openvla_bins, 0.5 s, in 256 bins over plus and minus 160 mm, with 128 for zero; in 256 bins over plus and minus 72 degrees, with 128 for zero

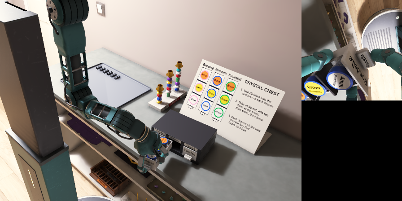R -4 231 1053, 6 72 69, -100 5 4, 63, tips 0 -40 153, 35 20 153, -34 20 154. Base. Camera 1728, 3 -82 -57

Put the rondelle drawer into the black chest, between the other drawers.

135 147 139 130 134 133 84 128 128 128 128 128 128 128 128 128 128 128 128
